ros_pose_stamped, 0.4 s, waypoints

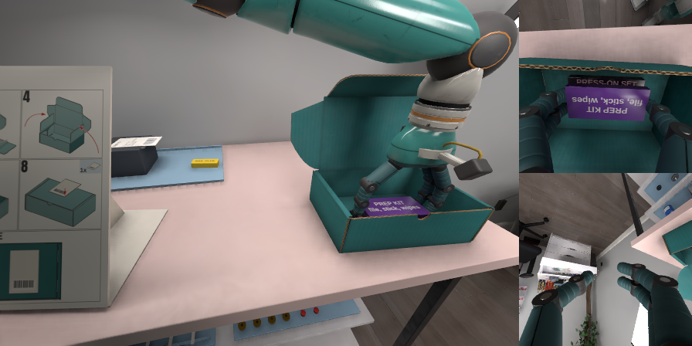R 492 -206 963, 70 0 -71, -1 100 -1, 33, tips 0 -26 146, 12 24 146, -12 25 147. L 542 97 847, 4 5 -100, -77 64 0, 105, tips 0 64 145, 12 -59 146, -12 -58 146. Base. Head 45 28. Camera 173 65 1064, 62 62 -47, 71 -71 0
right_pose: {position: {x: 0.4918, y: -0.2056, z: 0.9630}, orientation: {x: -0.007, y: 0.925, z: 0.000, w: 0.379}}
right_gripper: {position: 0.0330}
right_thumb: {thumb_x: 0.0000, thumb_y: -0.0256, thumb_z: 0.1456}
right_index: {index_x: 0.0115, index_y: 0.0244, index_z: 0.1461}
right_middle: {middle_x: -0.0115, middle_y: 0.0247, middle_z: 0.1466}
left_pose: {position: {x: 0.5422, y: 0.0971, z: 0.8466}, orientation: {x: -0.425, y: 0.905, z: 0.015, w: 0.027}}
left_gripper: {position: 0.1050}
left_thumb: {thumb_x: 0.0000, thumb_y: 0.0636, thumb_z: 0.1450}
left_index: {index_x: 0.0115, index_y: -0.0586, index_z: 0.1461}
left_middle: {middle_x: -0.0115, middle_y: -0.0584, middle_z: 0.1465}
base: {forward: 0.0000, left: 0.0000, turn_left: 0.000}
head: {pan: 0.785, tilt: 0.488}

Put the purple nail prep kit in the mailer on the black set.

right_pose: {position: {x: 0.4917, y: -0.2057, z: 0.9631}, orientation: {x: -0.007, y: 0.925, z: 0.000, w: 0.380}}
right_gripper: {position: 0.0331}
right_thumb: {thumb_x: 0.0000, thumb_y: -0.0259, thumb_z: 0.1457}
right_index: {index_x: 0.0115, index_y: 0.0247, index_z: 0.1461}
right_middle: {middle_x: -0.0115, middle_y: 0.0251, middle_z: 0.1460}
left_pose: {position: {x: 0.5422, y: 0.0970, z: 0.8356}, orientation: {x: -0.424, y: 0.905, z: 0.011, w: 0.024}}
left_gripper: {position: 0.0904}
left_thumb: {thumb_x: 0.0000, thumb_y: 0.0514, thumb_z: 0.1472}
left_index: {index_x: 0.0115, index_y: -0.0474, index_z: 0.1472}
left_middle: {middle_x: -0.0115, middle_y: -0.0479, middle_z: 0.1475}
base: {forward: 0.0000, left: -0.0002, turn_left: 0.000}
